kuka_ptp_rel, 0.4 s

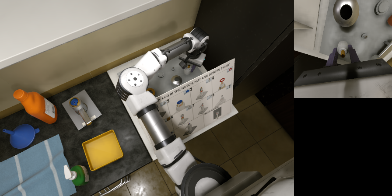R joints -10 101 103 92 -102 -77 156, 689 -316 48, -2 -1 -100, 82 57 -2, 33. Torso joints 663. Base. Camera 339 104 871, 34 -17 -92, -48 -88 -1

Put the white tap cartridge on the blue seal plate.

PTP_REL {A1 -2.49, A2 6.93, A3 -3.62, A4 0.76, A5 -6.72, A6 -3.13, A7 -14.80}
GRIP(23.4)
SET_torso({t1 1.6})
